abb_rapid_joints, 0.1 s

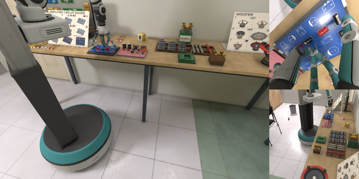R joints -13 38 123 0 20 -21, 468 96 835, 0 0 -100, 83 56 0, 9, tips 0 -12 147, 98 -31 141, 7 10 147, -7 10 146, -104 -34 137. Torso joints 732. Base. Camera -81 -889 1239, 52 58 -63, 74 -67 -1
MoveAbsJ [-13.2,37.5,122.9,-0.3,19.6,-20.8], vmax, fine, tool0;
g_MoveTo 8.7;
Set_thumb [0.0,-12.3,146.6];
Set_index [97.6,-31.5,140.8];
Set_middle [7.0,10.1,146.8];
Set_ring [-7.4,10.0,146.5];
Set_little [-104.2,-34.0,136.8];
Set_torso [731.6];
Set_base [0.0,0.0,0.0];

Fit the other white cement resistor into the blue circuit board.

MoveAbsJ [-13.0,38.6,122.6,0.4,18.7,-21.4], vmax, fine, tool0;
g_MoveTo 0.0;
Set_thumb [0.0,-6.9,144.1];
Set_index [97.5,-31.4,140.9];
Set_middle [4.5,5.5,144.2];
Set_ring [-4.5,6.5,143.9];
Set_little [-105.0,-34.3,136.4];
